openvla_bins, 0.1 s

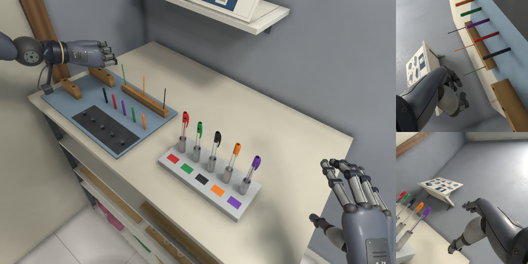R 226 112 432, -10 -37 93, 4 -93 -36, 96, tips 15 -12 123, 21 106 124, 4 106 125, -13 107 122, -28 104 102. L -297 -244 775, 19 -38 91, -97 -20 12, 6, tips 18 -32 107, 18 -62 108, 6 -44 74, -10 -40 66, -22 -39 60. Base. Camera 553, 8 -68 -72

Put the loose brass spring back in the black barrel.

128 128 128 128 128 128 255 128 128 128 128 128 128 128 128 128 128 128 128 128 128 128 121 128 139 127 125 127 16 128 128 128 128 128 128 128 128 128 128 128 128 128 128 128 128 128 128
